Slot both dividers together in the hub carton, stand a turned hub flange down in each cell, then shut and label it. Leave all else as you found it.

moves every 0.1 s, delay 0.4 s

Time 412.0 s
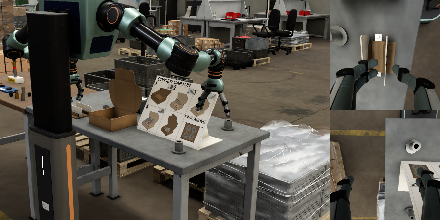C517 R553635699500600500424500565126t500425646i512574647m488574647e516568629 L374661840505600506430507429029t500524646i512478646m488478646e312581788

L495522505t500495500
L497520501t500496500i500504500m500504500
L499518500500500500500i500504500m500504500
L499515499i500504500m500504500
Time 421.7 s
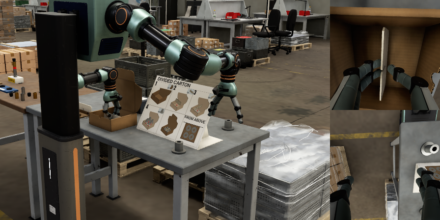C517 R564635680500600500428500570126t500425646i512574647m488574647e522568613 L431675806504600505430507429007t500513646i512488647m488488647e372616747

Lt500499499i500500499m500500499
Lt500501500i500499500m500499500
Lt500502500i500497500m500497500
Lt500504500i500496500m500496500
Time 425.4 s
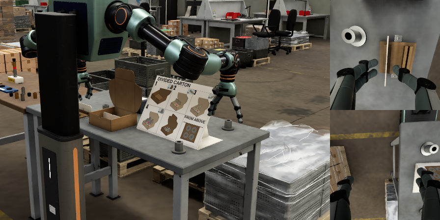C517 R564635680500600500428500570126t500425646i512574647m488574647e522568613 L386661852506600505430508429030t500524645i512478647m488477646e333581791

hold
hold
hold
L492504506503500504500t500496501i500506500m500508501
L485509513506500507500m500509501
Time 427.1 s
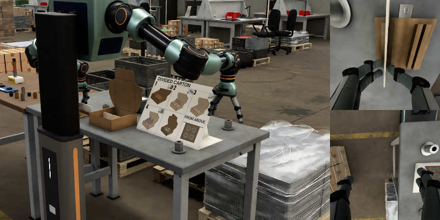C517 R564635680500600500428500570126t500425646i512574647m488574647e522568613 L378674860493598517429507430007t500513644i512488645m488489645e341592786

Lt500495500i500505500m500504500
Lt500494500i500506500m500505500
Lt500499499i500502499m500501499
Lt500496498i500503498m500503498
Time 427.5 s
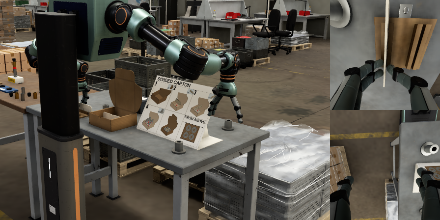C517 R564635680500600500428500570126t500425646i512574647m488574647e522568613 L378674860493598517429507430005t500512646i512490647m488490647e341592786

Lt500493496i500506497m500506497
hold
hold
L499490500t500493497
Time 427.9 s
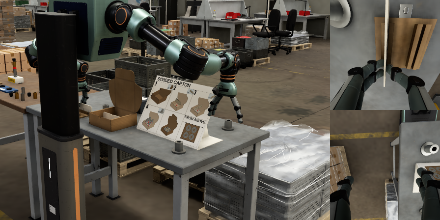C517 R564635680500600500428500570126t500425646i512574647m488574647e522568613 L378674860492598517429507430000t500510646i512492647m488492647e341592786

L499480500
L499476499501499499500
L499474499
L500467499500501500500
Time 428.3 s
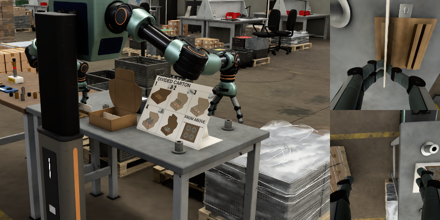C517 R564635680500600500428500570126t500425646i512574647m488574647e522568613 L378674860493598517429507430000t500509645i512493647m488493646e341592786

L504463496500504500500
L517467484500514500500
L530477472499524500500
L537484465499530500500
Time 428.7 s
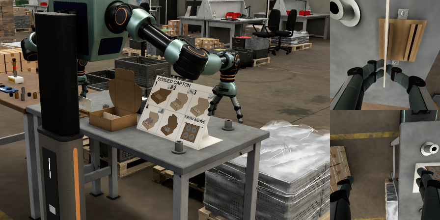C517 R564635680500600500428500570126t500425646i512574647m488574647e522568613 L378663860493598518430508429000t500509645i512493647m488493646e335584789

L538489464500531500500
L540493463500533499500
L539496465499532499500
L539499465499532500500
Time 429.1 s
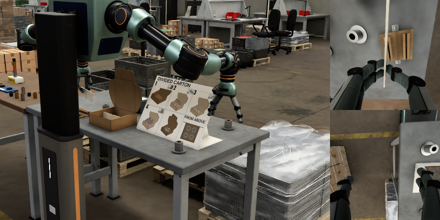C517 R564635680500600500428500570126t500425646i512574647m488574647e522568613 L387650852497598519414508450000t500509645i512493647m488493646e329573793

L540502464500532500500
L539504464500532500500
L540506463500533500500
L538508466500531500500
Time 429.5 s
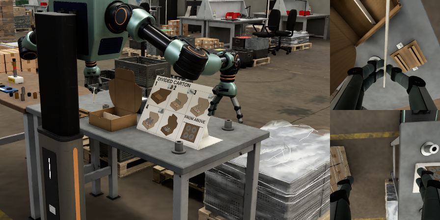C517 R564635680500600500428500570126t500425646i512574647m488574647e522568613 L406648836507598518400508497000t500509645i512493647m488493646e331583787

L536510467500529500500
L529508473500524500500
L520506481500518500500
L510503491500509500500
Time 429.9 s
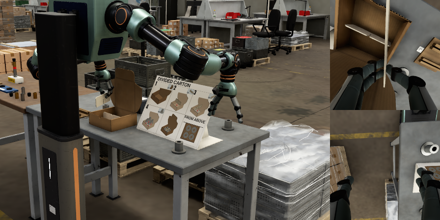C517 R564635680500600500428500570126t500425646i512574647m488574647e522568613 L423650821515598512410508544000t500509645i512493647m488493646e347604772

L502501497
hold
hold
hold
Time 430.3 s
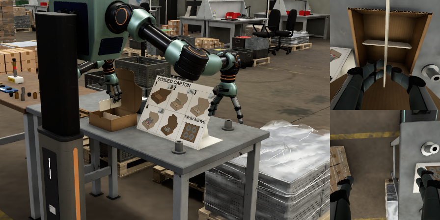C517 R564635680500600500428500570126t500425646i512574647m488574647e522568613 L435654810517598507429508570000t500509645i512493647m488493646e365614757

hold
hold
L498499501
hold
hold
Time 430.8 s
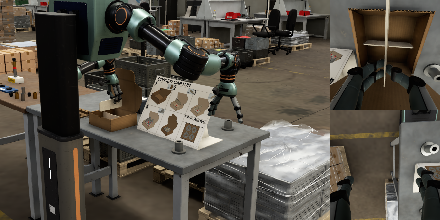C517 R564635680500600500428500570126t500425646i512574647m488574647e522568613 L436654810517598507429508570000t500509645i512493647m488493646e367614756

hold
hold
L501508502499501500500
L504516503499502500500
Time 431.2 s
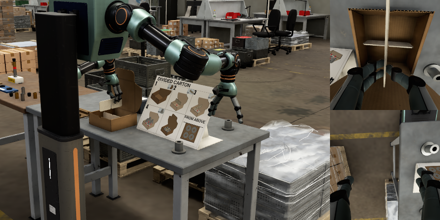C517 R564635680500600500428500570126t500425646i512574647m488574647e522568613 L435654811517598507429508570000t500509645i512493647m488493646e366614756

L503516502
L500512501
L499510500500500500500
L499509500
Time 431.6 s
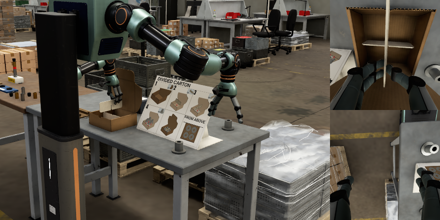C517 R564635680500600500428500570126t500425646i512574647m488574647e522568613 L436656811517598506430508571000t500509645i512493647m488493646e367614756

L499508500
L499508500
L499508500
L499508500
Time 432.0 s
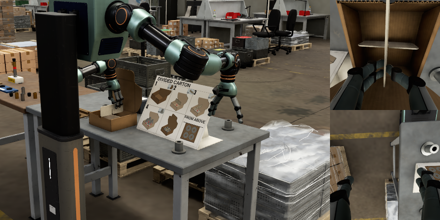C517 R564635680500600500428500570126t500425646i512574647m488574647e522568613 L437662812517598505430508571000t500509645i512493647m488493646e368615755

L498508499
L498507499
L499506500
L499506500
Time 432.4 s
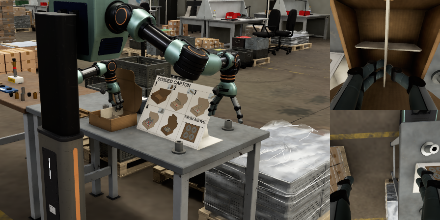C517 R564635680500600500428500570126t500425646i512574647m488574647e522568613 L437666812517598506430508571000t500509645i512493647m488493646e369615754

L499505500
L499506500
L499507500
L499507500
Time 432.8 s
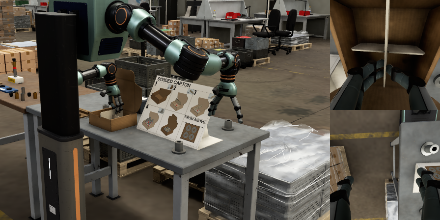C517 R564635680500600500428500570126t500425646i512574647m488574647e522568613 L437669812517598505430508571000t500509645i512493647m488493646e369615753

L500506501
L500506501
L500505502
L501504503
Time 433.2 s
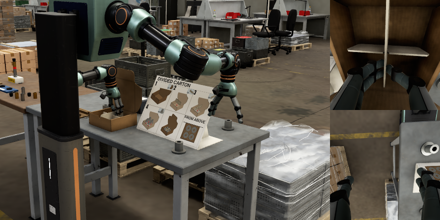C517 R564635680500600500428500570126t500425646i512574647m488574647e522568613 L437672812517598505430508571000t500509645i512493647m488493646e370615753

hold
L500500500
hold
hold
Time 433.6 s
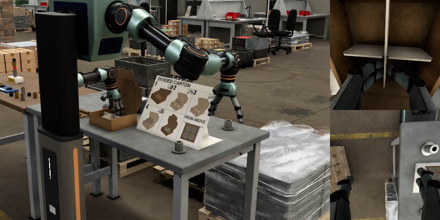C517 R564635680500600500428500570126t500425646i512574647m488574647e522568613 L437675812517598506430508571000t500509645i512493647m488493646e371615753

Lt500494498i500504498m500503499
Lt500498499i500501499m500501499
Lt500501500i500499500m500499500
Lt500502500i500498500m500498500
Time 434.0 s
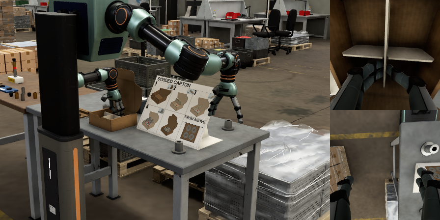C517 R564635680500600500428500570126t500425646i512574647m488574647e522568613 L438675813517598506430508571000t500509645i512493647m488493646e371615753

Lt500504500i500497500m500497500
Lt500505500i500496500m500496500
Lt500506500i500493500m500493500
hold
hold
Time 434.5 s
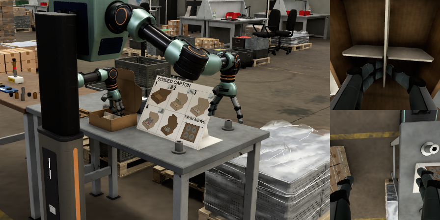C517 R564635680500600500428500570126t500425646i512574647m488574647e522568613 L438675813517598506430508571001t500510645i512492647m488492646e371615753

hold
hold
hold
L499498500
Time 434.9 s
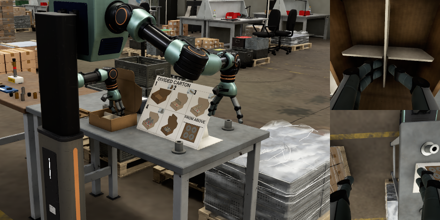C517 R564635680500600500428500570126t500425646i512574647m488574647e522568613 L438675813517598506430508571013t500516645i512486647m488486646e371615753

L499490500
L498482500
L498477500
L499473500501500499500t500504500i500496500m500496500
L498471500507500493500t500513500i500487500m500487500
L496470500513500487500t500520500i500480500m500480500
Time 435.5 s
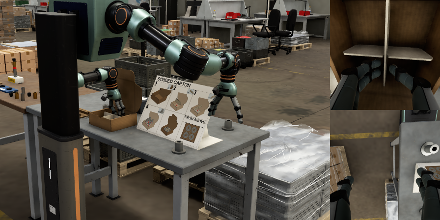C517 R564635680500600500428500570126t500425646i512574647m488574647e522568613 L438675813517598505430508571016t500517645i512484647m488484646e371615753

L495474500518499482500t500516500
L493481502520499480500
L482487511517498482500m500496500
L471492522511496487500i500499500
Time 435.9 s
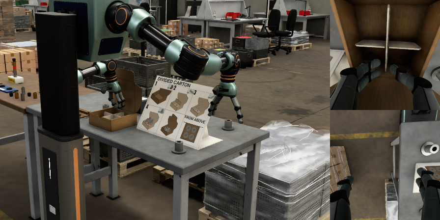C517 R564635680500600500428500570126t500425646i512574647m488574647e522568613 L438664813519598508430508571019t500519645i512483647m488483646e367614754

L465499529501495496500
L462505533493494504500
L460508536490494508500
L461508535489494508500
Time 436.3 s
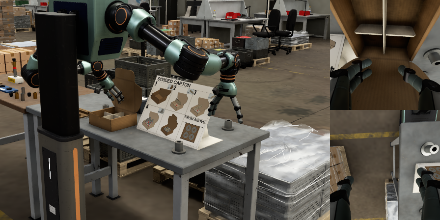C517 R564635680500600500428500570126t500425646i512574647m488574647e522568613 L434653815544583535431506572055t500536646i512464647m488464647e344606748

L461506533489494508500
L460506532489494509500
L460506532490494508500
L460507534490493508500
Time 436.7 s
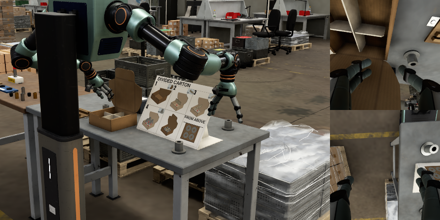C517 R564635680500600500428500570126t500425646i512574647m488574647e522568613 L418655829540585534425509566055t500537646i512464647m488464647e327588771

L464508537489492509500
L475508536489490509500
L504507527491487506500
L535505514495485504500
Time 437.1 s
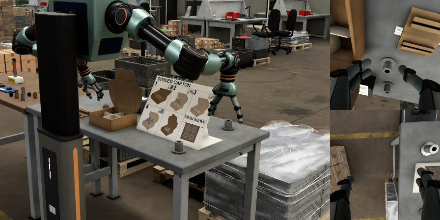C517 R564635680500600500428500570126t500425646i512574647m488574647e522568613 L401658843526594522418510557055t500537646i512464647m488464647e325574787

L549502507498485503500
L549500504500486502500
L538500503500490501500
L526500502500493501500
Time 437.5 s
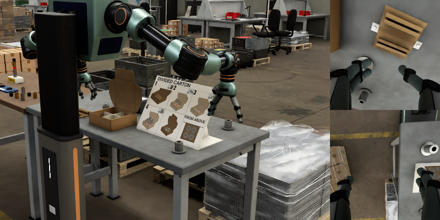C517 R564635680500600500428500570126t500425646i512574647m488574647e522568613 L391662858514599509410509542055t500537646i512464647m488464647e337585791

L513500501
L503500500
hold
hold
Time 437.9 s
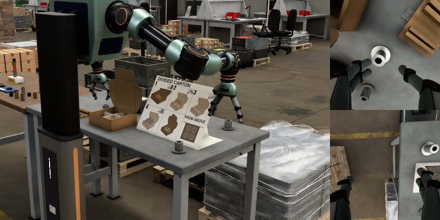C517 R564635680500600500428500570126t500425646i512574647m488574647e522568613 L411663861509599508403507523055t500537646i512464647m488464647e359598791

L499508499500499499500t500496500i500504500m500504500
L499518498i500503500m500503500
L499521498t500487497i500510498m500510498
L499518499t500497500i500503500m500503500
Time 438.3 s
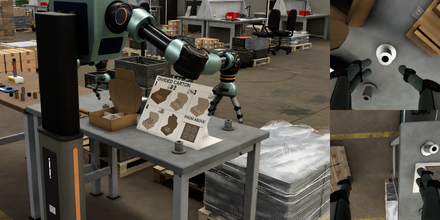C517 R564635680500600500428500570126t500425646i512574647m488574647e522568613 L415663861508599509402507520055t500537646i512464647m488464647e364600791

L499515500t500489497i500509498m500509498
L499512500501499500500t500504501i500498501m500498501
L500507499t500504501
hold
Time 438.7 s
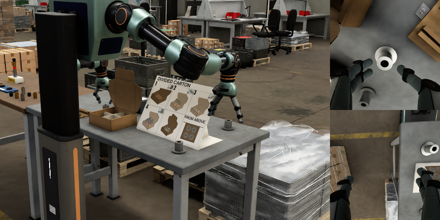C517 R564635680500600500428500570126t500425646i512574647m488574647e522568613 L415670861509599509402507519047t500532645i512468647m488468646e366601790

L499499499
Lt500496500i500505500m500504500
Lt500490500m500505500
L499499500t500495500m500505500
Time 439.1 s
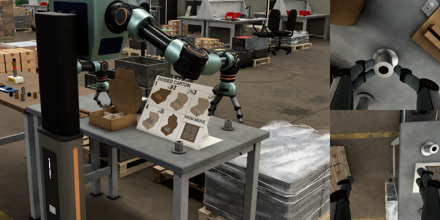C517 R564635680500600500428500570126t500425646i512574647m488574647e522568613 L415675861509599509402507518041t500529645i512471646m488471646e368602789

Lt500495500i500505500m500505500
Lt500497500i500505500m500505500
Li500505500m500505500
Lt500491497i500507498m500507498
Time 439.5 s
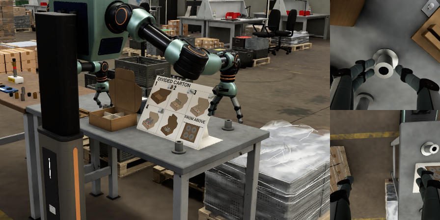C517 R564635680500600500428500570126t500425646i512574647m488574647e522568613 L415675861509599509402507518039t500528645i512473647m488472647e368603789

Lt500482493i500513495m500513495
Lt500479491i500515494m500515494
Lt500482493i500513495m500513495
Li500514496m500514496
Lt500482494i500515496
Lt500481493
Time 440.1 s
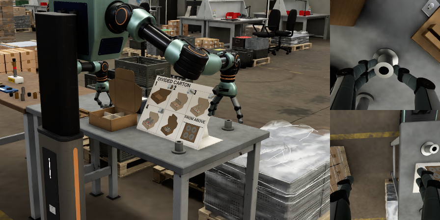C517 R564635680500600500428500570126t500425646i512574647m488574647e522568613 L415675861509599509402507518029t500523645i512477647m488477647e368602789

hold
hold
Lt500483494
Li500514496
L500498499
Lm500513496
Lt500484494i500513496
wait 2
L499483499
L497467499500501500500
L491457499
L482455496
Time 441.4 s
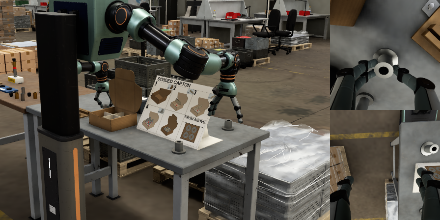C517 R564635680500600500428500570126t500425646i512574647m488574647e522568613 L415675861509599509402507518028t500523645i512477646m488477646e368603789

L471458489500497500500
L466464479499494500500
L475474465499493499500
L489482453500493499500
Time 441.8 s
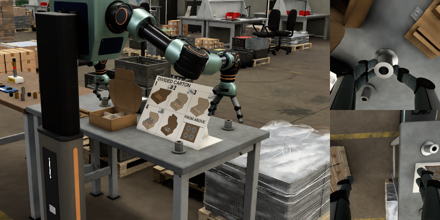C517 R564635681500600500428500570126t500425646i512574647m488574647e522568613 L412662860509599510402507519028t500523645i512477646m488477646e362600790

L503491448499495500500
L513497447499496500500
L518502447499496500500
L519504449499496500500
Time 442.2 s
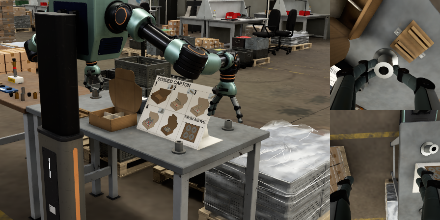C517 R564635681500600500428500569126t500425646i512574647m488574647e522568613 L401649849508599510401507511028t500523645i512477646m488477646e339586792

L519504450500497500500
L517504453500497500500
L514503462
L510501473500499500500
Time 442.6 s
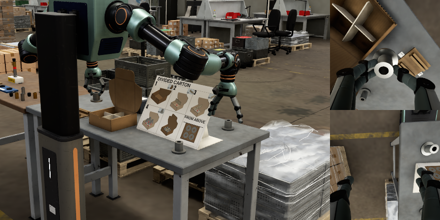C517 R564635680500600500428500570126t500425646i512574647m488574647e522568613 L408649826507599510400507504028t500523645i512477646m488477646e332586784

L505500486500499500500
hold
hold
hold
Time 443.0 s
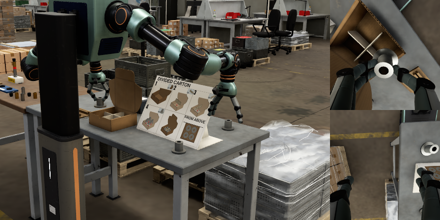C517 R564635680500600500428500570126t500425646i512574647m488574647e522568613 L415651808507599511400507501028t500523645i512477646m488477646e342603763

hold
hold
hold
L499499499
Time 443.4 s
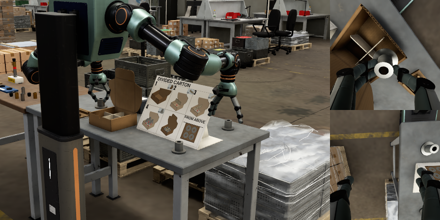C517 R564635680500600500428500570126t500425646i512574647m488574647e522568613 L416652806507599511400507500028t500523645i512477646m488477646e345606758

hold
hold
hold
L500512499
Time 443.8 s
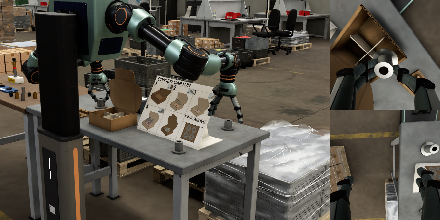C517 R564635680500600500428500570126t500425646i512574647m488574647e522568613 L416652806507599511400507500028t500523645i512477646m488477646e345606758

L500526498500499499500
L500532498
L499530499
L499529499
L499526499
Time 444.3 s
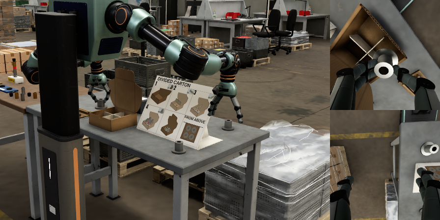C517 R564635680500600500428500570126t500425646i512574647m488574647e522568613 L416654806507599511400507500028t500523645i512477646m488477646e346607756

L499518500
L499512500t500488496i500510497m500509497
L499505500t500496499i500503499m500503499
Lt500501500i500499500m500499500
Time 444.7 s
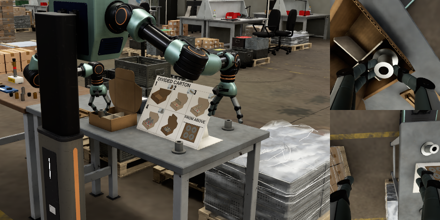C517 R564635680500600500428500570126t500425646i512574647m488574647e522568613 L416669806507599510400507499028t500523645i512477646m488477646e350609749

Lt500502500i500498500m500498500
Lt500503500i500497500m500498500
Lt500502500i500498500
Lm500499500
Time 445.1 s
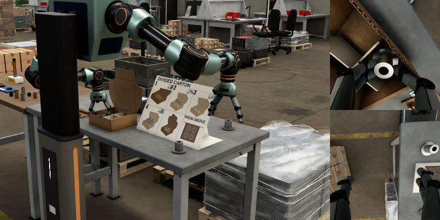C517 R564635680500600500428500570126t500425646i512574647m488574647e522568613 L416675806508599511400508499029t500523645i512477646m488476646e352610748

hold
Lt500501500
hold
hold
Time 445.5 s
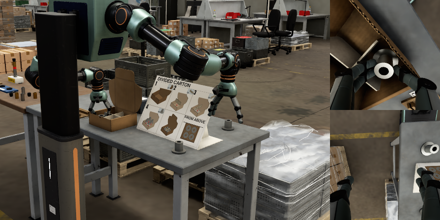C517 R564635680500600500428500570126t500425646i512574647m488574647e522568613 L416675806507599511400507499034t500525645i512474647m488474646e352610748

R510507500501509499500t500508500i500492500m500492500 L498489500t500502500
R521516500502519498500t500512500i500488500m500488500 L497477500
R529523501503526498500t500511500i500489500m500489500 L498469501501500500500t500501500m500501500
R533526501503529497500t500509499i500490499m500490499 L499466503502499500500t500504500i500496500m500496500
R536528501503531497500t500507500i500489500m500489500 L498465512505498501500t500510500i500490500m500491500
